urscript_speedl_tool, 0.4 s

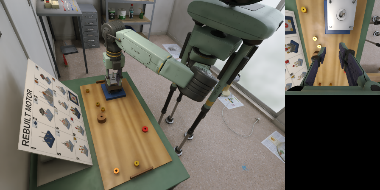R -78 475 568, 0 100 1, 91 0 42, 36. Base. Camera 646, 10 69 71, 99 -14 0

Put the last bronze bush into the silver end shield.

speedl(in_tool([-0.214, -0.059, 0.063, 0.00, 0.00, 0.00]), a=5)
rq_move(179)
set_base([0.000, 0.000, 0.000])
